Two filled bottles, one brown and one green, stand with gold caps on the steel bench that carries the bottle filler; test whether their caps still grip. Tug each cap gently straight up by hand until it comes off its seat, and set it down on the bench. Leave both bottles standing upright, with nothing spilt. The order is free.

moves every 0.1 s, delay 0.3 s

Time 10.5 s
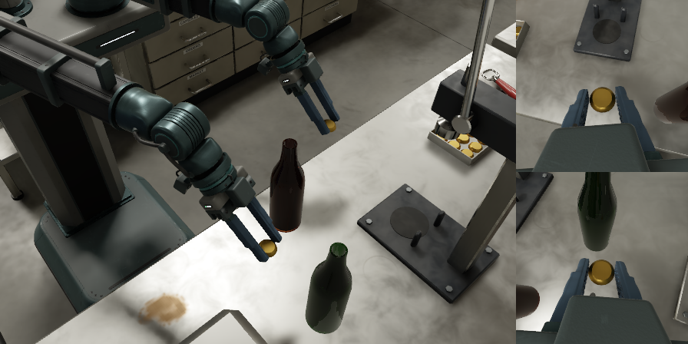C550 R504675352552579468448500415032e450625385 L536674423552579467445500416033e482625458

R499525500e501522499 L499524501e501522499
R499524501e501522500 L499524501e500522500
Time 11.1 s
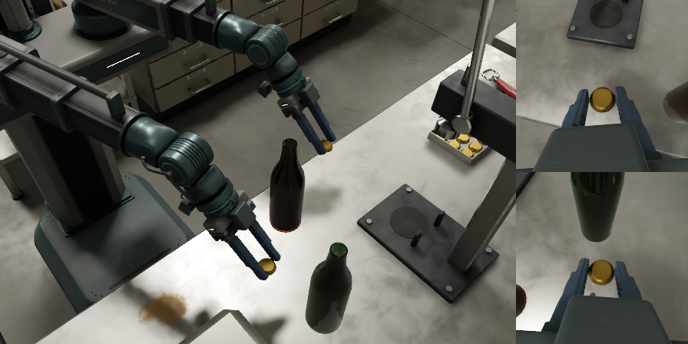C550 R504690352552579468448500415032e450640385 L536690423552579467445500416033e482640458

R499523500e500522500 L499523501e499522500
R499524501e500522500 L499523501e500522500
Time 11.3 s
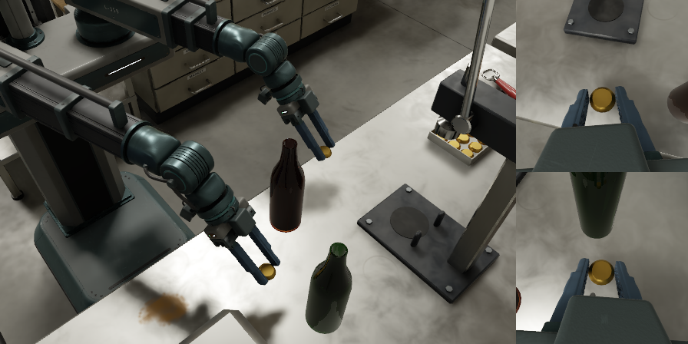C550 R504695352552579468448500415032e450645385 L536694423552579467445500416033e482645458

R499524501e500522500 L499524501e500522500
R499522500e499522501 L499522500e499522500
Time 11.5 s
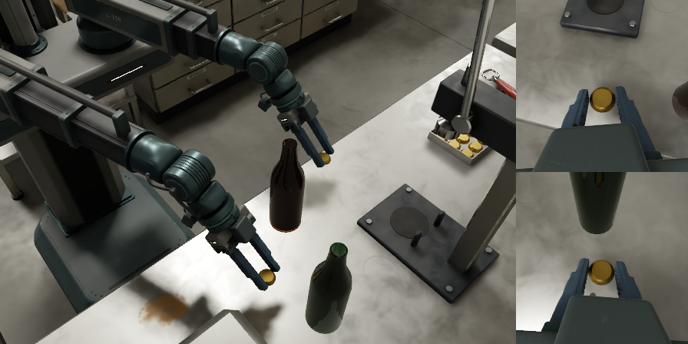C550 R504700352552579468448500415032e450650385 L536699423552579467445500416033e482650458

R499518500e497522502 L499518500e497522501
R498512501e497516502 L498512501e497516501
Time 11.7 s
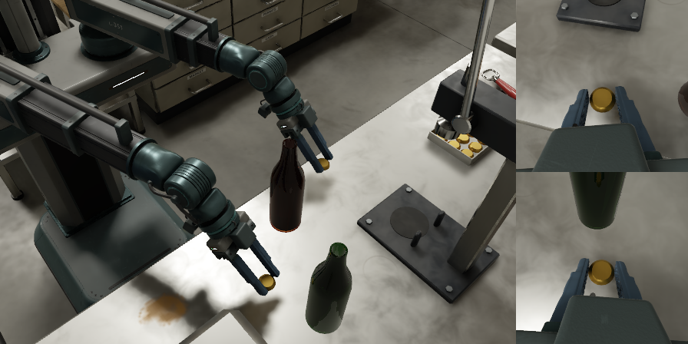C550 R504705352552579468448500415032e450655385 L536704423552579466445500416033e482655458

R498505501e499507501 L499505501e498507501
R499499500
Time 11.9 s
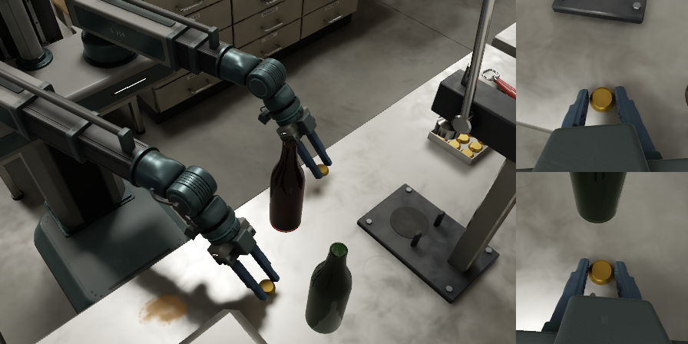C550 R504710352552579468448500415032e450660385 L536709423552578466445500416033e482660458

hold
hold
